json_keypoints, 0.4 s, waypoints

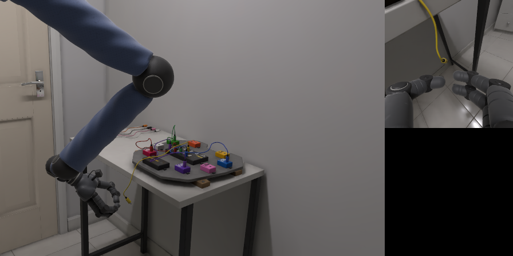R 493 -389 696, 49 -60 -63, -87 -40 -29, 14, tips 0 -19 159, 15 17 160, -15 17 160. Base. Camera -453 -1096 1335, 88 39 -27, 42 -91 6
{"arm": {"points": [434.9, -316.5, 772.2, 508.1, -381.9, 701.1, 478.8, -395.5, 691.5], "thumb": [0.0, -18.9, 158.6], "index": [15.2, 17.2, 160.0], "middle": [-15.2, 17.3, 159.7]}, "base": [0.0, 0.0, 0.000]}

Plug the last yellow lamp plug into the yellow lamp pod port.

{"arm": {"points": [462.9, -343.5, 785.6, 535.6, -409.9, 715.0, 506.0, -423.7, 705.6], "thumb": [0.0, -19.0, 158.6], "index": [15.2, 17.2, 159.8], "middle": [-15.2, 17.3, 159.5]}, "base": [0.0, -0.1, -0.001]}
